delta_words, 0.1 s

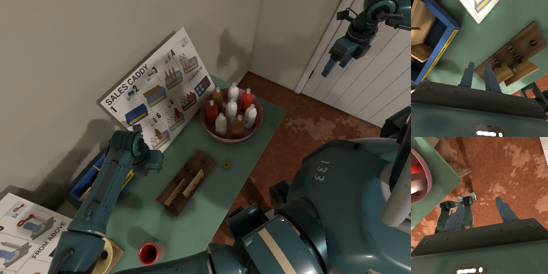R 410 531 513, -1 100 1, 87 0 49, 70. L -210 639 202, -1 100 0, 100 1 -5, 25. Base. Camera 762, -5 89 45, 100 5 0

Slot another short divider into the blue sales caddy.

R right 0 L right 47 down 5 near 4 cw 10
